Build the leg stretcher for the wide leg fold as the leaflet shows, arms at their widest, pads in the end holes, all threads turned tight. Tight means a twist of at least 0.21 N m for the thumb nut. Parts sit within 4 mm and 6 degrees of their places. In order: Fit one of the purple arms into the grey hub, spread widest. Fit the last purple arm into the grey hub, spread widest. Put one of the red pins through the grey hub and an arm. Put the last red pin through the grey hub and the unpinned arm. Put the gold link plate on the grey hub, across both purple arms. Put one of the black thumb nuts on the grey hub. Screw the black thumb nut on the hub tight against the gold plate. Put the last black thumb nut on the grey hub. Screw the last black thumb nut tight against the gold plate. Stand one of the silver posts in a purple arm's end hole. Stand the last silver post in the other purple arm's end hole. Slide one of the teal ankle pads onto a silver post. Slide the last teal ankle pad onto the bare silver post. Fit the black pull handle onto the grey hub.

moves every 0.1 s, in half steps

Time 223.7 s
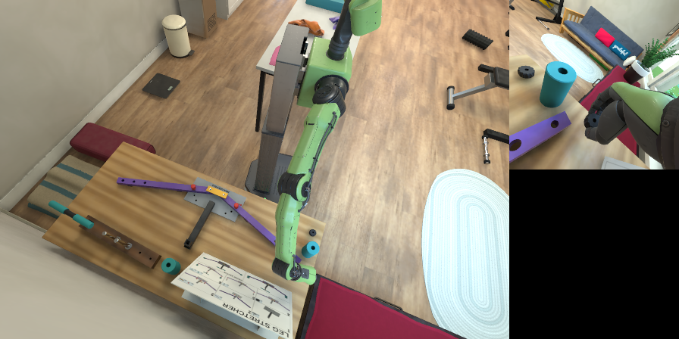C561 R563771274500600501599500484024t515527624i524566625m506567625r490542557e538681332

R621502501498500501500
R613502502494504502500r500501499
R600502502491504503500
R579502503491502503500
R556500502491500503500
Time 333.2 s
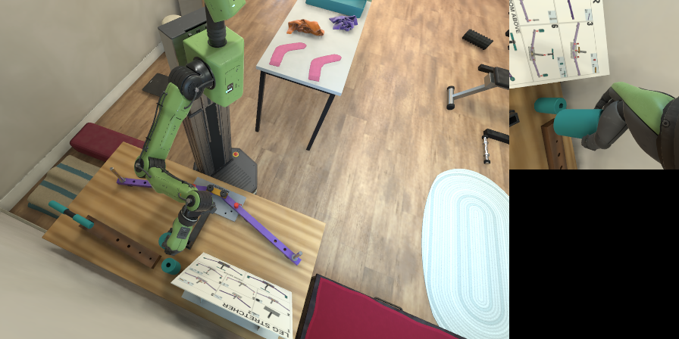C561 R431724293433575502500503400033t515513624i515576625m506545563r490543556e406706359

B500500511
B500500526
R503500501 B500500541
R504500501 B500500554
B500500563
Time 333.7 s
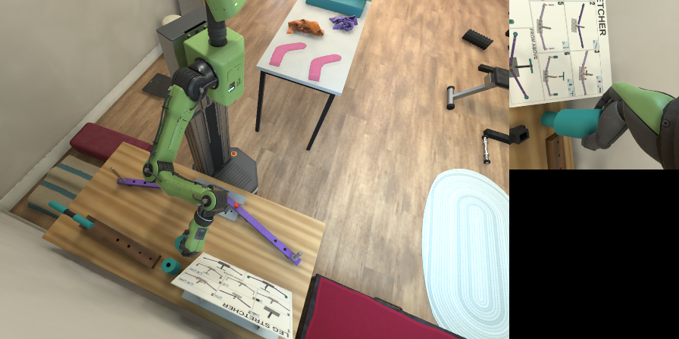C561 R445725292434575497508503400033t515513624i515576625m506545563r490543556e417706355

R503498501 B500500571
R503498501 B500500575
B500500578
R503500501500500500500 B500500576
B500500573
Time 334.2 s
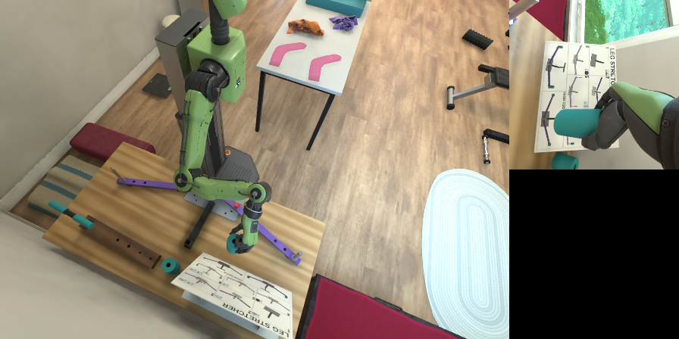C561 R490725294437575479534503406033t515513624i515576625m506545563r490543556e447706347

R500498500 B500500565
B500500556
B500500544
R498500501 B500500530
B500500516
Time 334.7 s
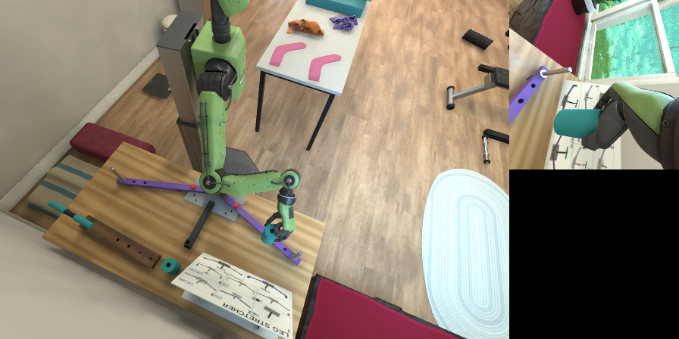C561 R525724304443575466553503416033t515513624i515576625m506545563r490543556e469706347

R496500499 B502500507
B506500509
B512500518
R506500500 B519500529
B525501539
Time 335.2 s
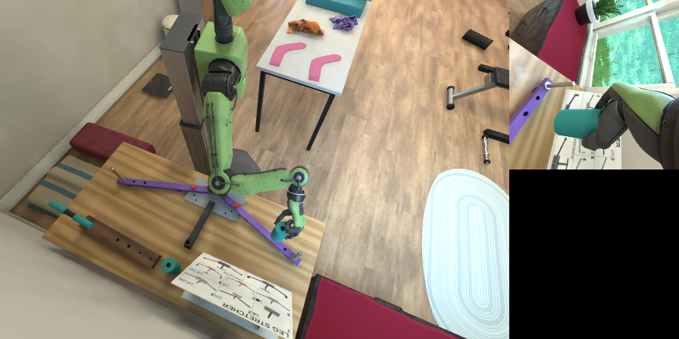C561 R534724306444575464557503418033t515513624i515576625m506545563r490543556e479706347

R505500503 B531501548
B535502556
B540502562
B544503569
B548503574
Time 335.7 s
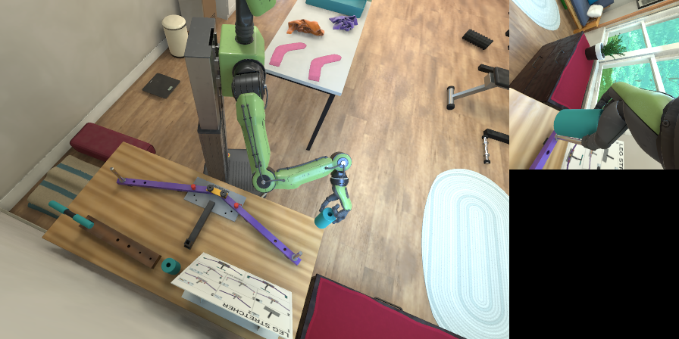C561 R586724324453575453573503432033t515513624i515576625m506545563r490543556e521706351

B551504579
R503498503 B553504581
B554504584
B555504584
B555505585
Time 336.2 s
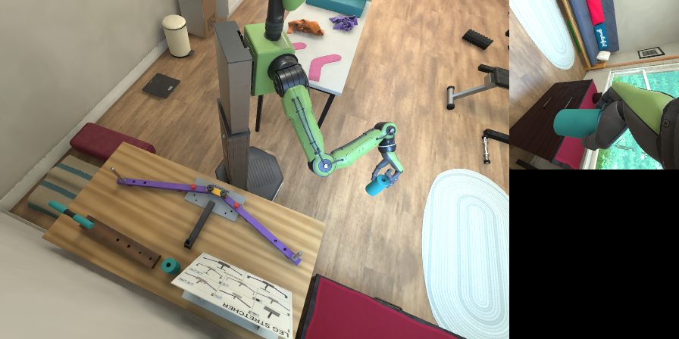C561 R649725366469575441590503457033t515513624i515576625m506545563r490543556e578706373

B554505584
B553504581
B551504575
B548504572
B544504568
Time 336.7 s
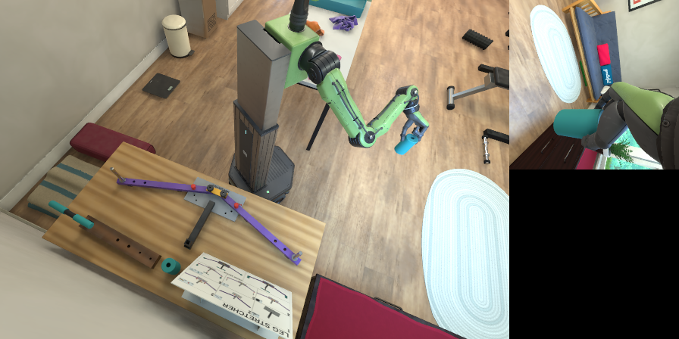C561 R696725423487575435599503485033t515513624i515576625m506545563r490543556e626706409

B540503560
B535502552
R497498497 B530502544
B524502537
B518501527
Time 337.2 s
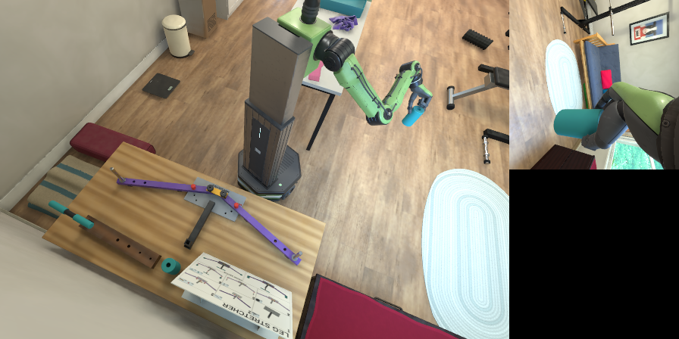C561 R716725466500575433600503503033t515513624i515576625m506545563r490543556e651706439

B512501518
R497498497 B506501510
B502501502
R497500497 B500501492
B500501483
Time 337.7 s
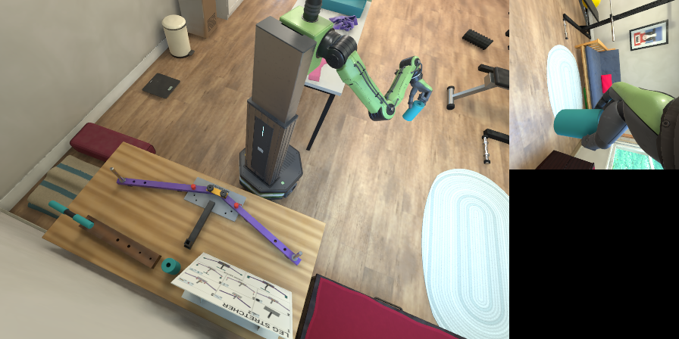C561 R718724472501575433600503505033t515513624i515576625m506545563r490543556e654706444

R500500500 B500501473
R500498500500500500500 B500501464
R499498498 B500501455
B500501447
R499500498 B500501440
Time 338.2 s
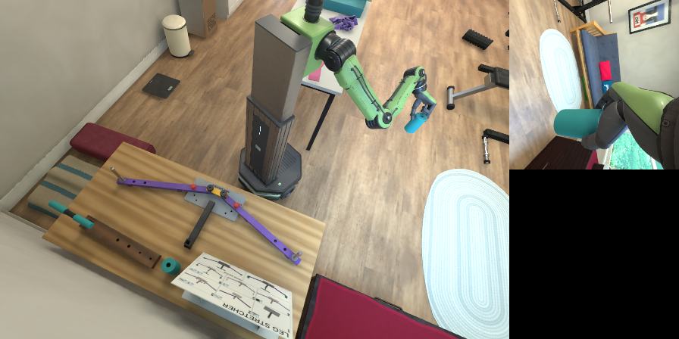C561 R714724448492574434600503491033t515513624i515576625m506545563r490543556e646706430

R499500498 B500501434
B500501429
B500501424
R497500499500500500500 B500501420
B501501417
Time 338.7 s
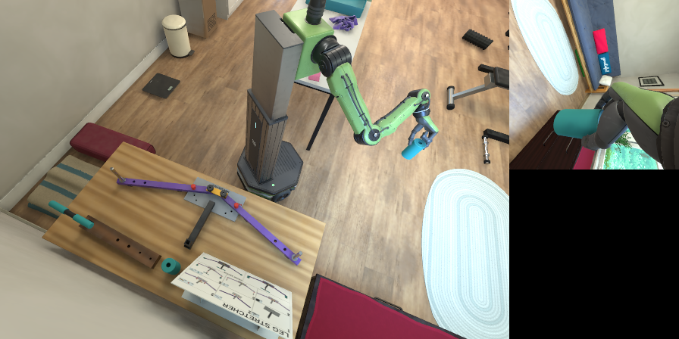C561 R697725406475574438594503466033t515513624i515576625m506545563r490543556e626706406

B501501415
B501501413
B501501414
B501501416
B501501417
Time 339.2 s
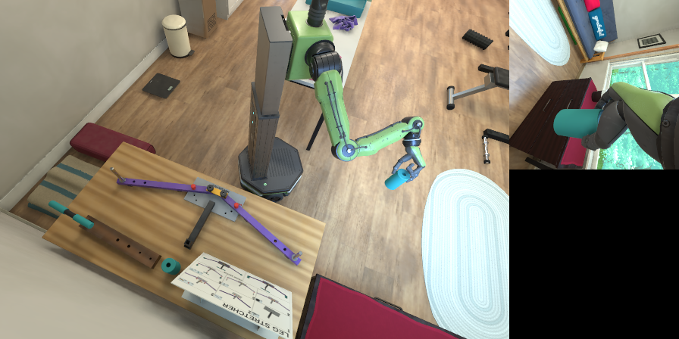C561 R664725365457574449579503439033t515513624i515576625m506545563r490543556e597706386

B501501420
B501501425
R501498502 B501501430
B501502436
B501502442
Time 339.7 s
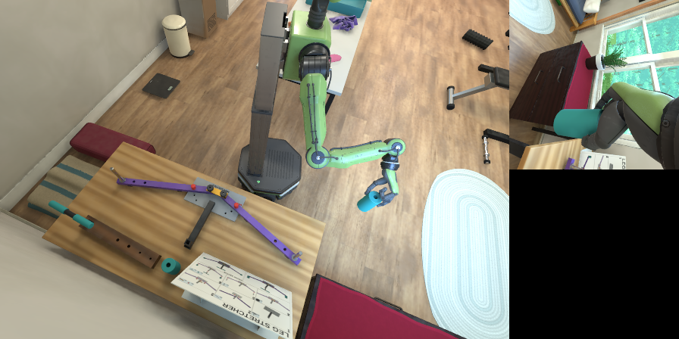C561 R626725339445574462560503420033t515513624i515576625m506545563r490543556e567706377

B501502450
B501502457
B501502466
B501502474
R503498501 B501502484
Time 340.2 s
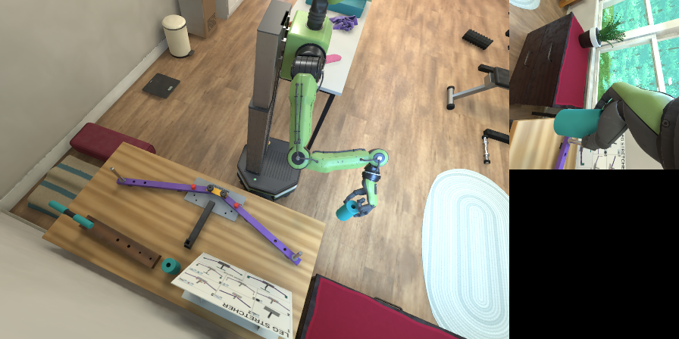C561 R603725329440574470548503412033t515513624i515576625m506545563r490543556e550706376

B501502493
hold
hold
R488496483499514496500 B500500500
R474494460498530494500t500525495
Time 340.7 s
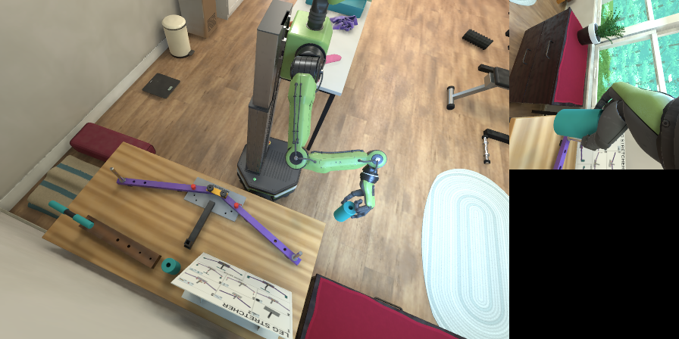C561 R602725328440575471546503411033t515513624i515576625m506545563r490543556e549705375

R456488433496546493500
R441486412496554493500
R431484401496552495500
R424482399499544498500
R420482400499532498500
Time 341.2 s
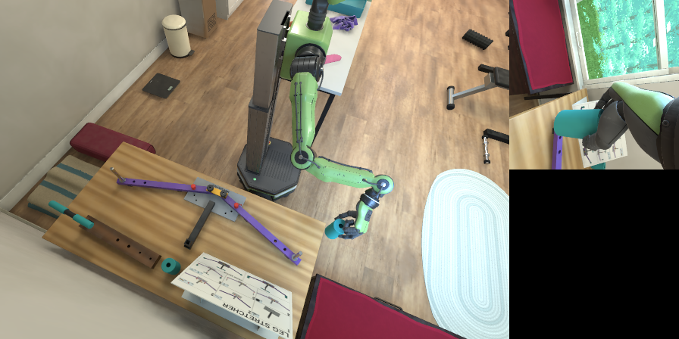C561 R588722309437577496506499400033t514513624i515576625m506545563r490543556e554696370

R419484403499522498500
R420488409500512500500
R425494416
R438506430498496501500t502524496
R455518448497492503500
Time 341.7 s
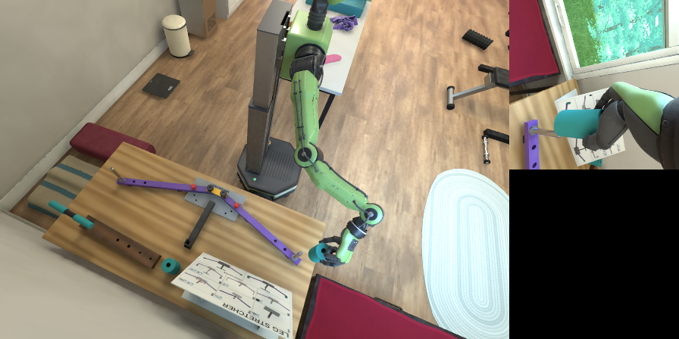C561 R568719286438578506491501400033t514513624i515576625m506545563r490543556e555687365

R475526470497492503500
R492528488
R501520497
R503508501500498500500e501506502
Re501496502
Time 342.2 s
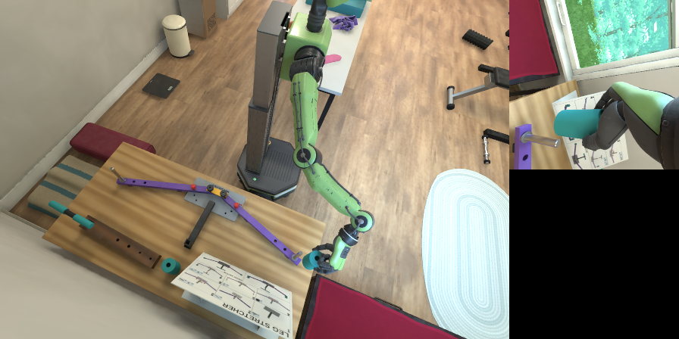C561 R563726280437577503495499400033t514513624i515576625m506545563r490543556e554689366

R500496500
hold
hold
hold
Rt503525496
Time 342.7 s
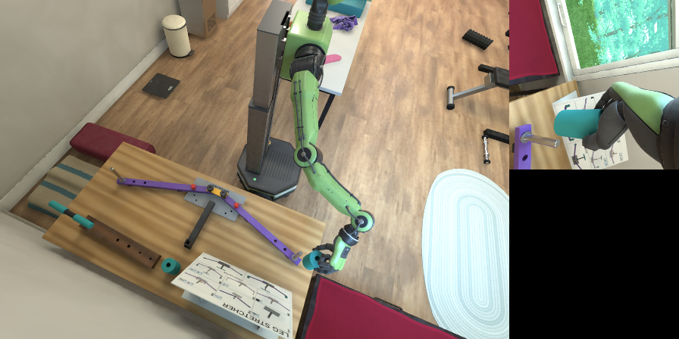C561 R563725280437577502495499400033t514513624i515576625m506545563r490543556e554688366

hold
R501496502
hold
hold
hold
R509498501498496501500
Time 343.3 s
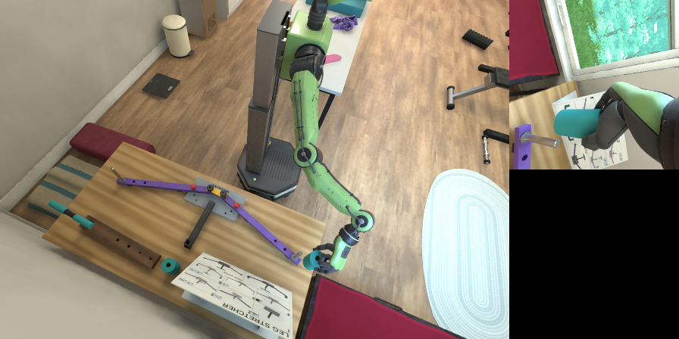C561 R563725280437577502495499400033t515513624i515576625m506545563r490543556e554687366

R518498502498494501500
R515500501500494500500
hold
hold
R501498502
R501498502
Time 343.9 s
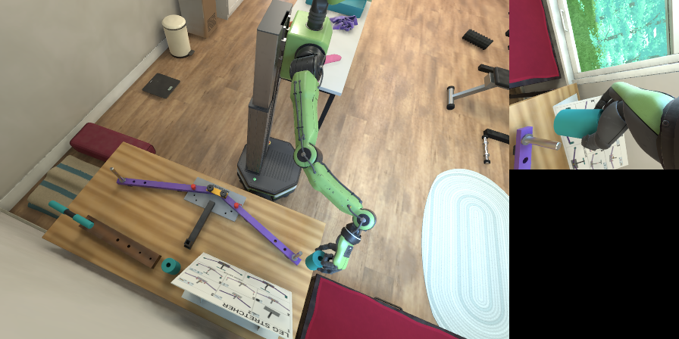C561 R566725280437577500499499400033t515513624i515576625m506545563r490543556e555688366

hold
hold
R500504500
R501508502
R501512502498500501500
R501512502
